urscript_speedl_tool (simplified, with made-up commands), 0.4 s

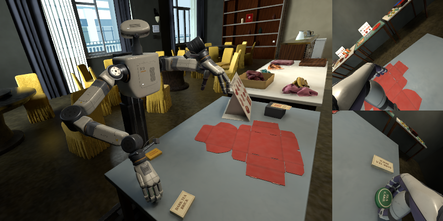R -97 581 502, 0 100 0, 58 0 -82, 51, tips 15 12 125, 21 79 126, 4 77 126, -13 71 121, -27 73 109. L 206 246 770, 0 100 0, -75 0 66, 96, tips 15 12 123, 21 -106 124, 4 -106 125, -13 -107 122, -28 -104 102. Base. Camera 597, -3 40 92, 100 8 0

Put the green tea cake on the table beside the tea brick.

right: speedl(in_tool([-0.001, -0.001, 0.000, 0.00, 0.00, 0.00]), a=5)
right: rq_move(107)
right: set_thumb([-0.003, -0.047, 0.003])
right: set_index([0.002, 0.034, 0.003])
right: set_middle([-0.001, 0.020, 0.002])
right: set_ring([0.000, 0.010, 0.000])
right: set_little([0.000, 0.009, 0.000])
left: speedl(in_tool([0.000, 0.000, 0.000, 0.00, 0.00, 0.00]), a=5)
left: rq_move(0)
left: set_thumb([0.000, 0.000, 0.000])
left: set_index([0.000, 0.000, 0.000])
left: set_middle([0.000, 0.000, 0.000])
left: set_ring([0.000, 0.000, 0.000])
left: set_little([0.000, 0.000, 0.000])
set_base([0.000, 0.000, 0.000])
